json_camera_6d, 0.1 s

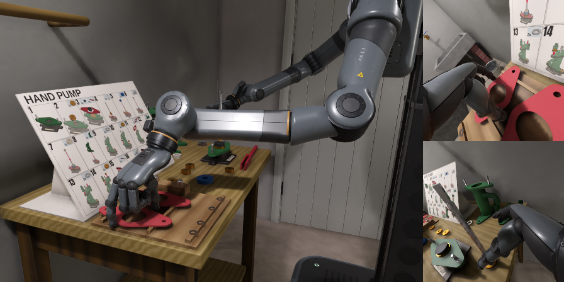R 4 -58 1197, -14 81 -57, -98 -5 17, 96, tips 17 -13 122, 29 106 123, 6 107 125, -18 107 121. L -153 145 639, 0 96 26, 64 -20 74, 55, tips 16 2 124, 28 -95 125, 6 -44 75, -13 -40 67. Base. Camera 326, 1 -97 -26
{"right": {"position": [0.004, -0.058, 1.197], "rotation": [-0.110, -0.583, -0.805, -0.984, -0.052, 0.172], "gripper": 0.096, "thumb": [0.017, -0.013, 0.122], "index": [0.029, 0.106, 0.123], "middle": [0.006, 0.107, 0.125], "ring": [-0.018, 0.107, 0.121]}, "left": {"position": [-0.153, 0.145, 0.639], "rotation": [-0.767, -0.169, 0.619, 0.641, -0.201, 0.740], "gripper": 0.055, "thumb": [0.016, 0.002, 0.124], "index": [0.028, -0.095, 0.125], "middle": [0.006, -0.044, 0.075], "ring": [-0.013, -0.040, 0.067]}, "base": [0.000, 0.000, 0.000]}

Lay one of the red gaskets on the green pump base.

{"right": {"position": [0.004, -0.058, 1.197], "rotation": [-0.111, -0.583, -0.805, -0.984, -0.051, 0.172], "gripper": 0.096, "thumb": [0.017, -0.013, 0.122], "index": [0.029, 0.106, 0.124], "middle": [0.006, 0.107, 0.125], "ring": [-0.018, 0.107, 0.121]}, "left": {"position": [-0.153, 0.149, 0.640], "rotation": [-0.767, -0.168, 0.619, 0.641, -0.201, 0.740], "gripper": 0.054, "thumb": [0.016, 0.002, 0.124], "index": [0.027, -0.094, 0.126], "middle": [0.006, -0.044, 0.074], "ring": [-0.013, -0.041, 0.066]}, "base": [0.000, 0.000, 0.000]}
